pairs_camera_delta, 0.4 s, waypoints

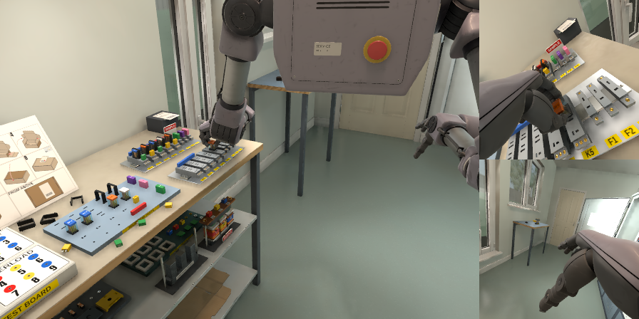R 551 -58 1097, -22 50 84, 39 -74 54, 96, tips 15 -12 123, 26 105 124, 5 106 125, -16 106 122, -40 102 103. L -112 -65 1488, 1 89 45, 88 21 -44, 21, tips 14 -30 123, 22 -66 125, 5 -66 125, -12 -43 55, -28 -40 51. Base. Camera 655, -3 -90 -44

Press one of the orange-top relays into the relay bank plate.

R: position x=+2 y=+0 z=-2 rotation rx=-0.1 ry=+0.0 rz=-0.1 index index_x=+0 index_y=+0 index_z=+0 ring ring_x=+0 ring_y=+0 ring_z=+0 | L: position x=+1 y=-7 z=-3 rotation rx=-0.7 ry=+0.2 rz=-0.2 grip=-15 thumb thumb_x=+6 thumb_y=-35 thumb_z=-16 index index_x=-2 index_y=+19 index_z=-7 middle middle_x=+0 middle_y=+19 middle_z=-8 ring ring_x=+0 ring_y=+0 ring_z=+0 little little_x=+0 little_y=+0 little_z=+0 | base forward=+0 left=+0 turn_left=+0.0
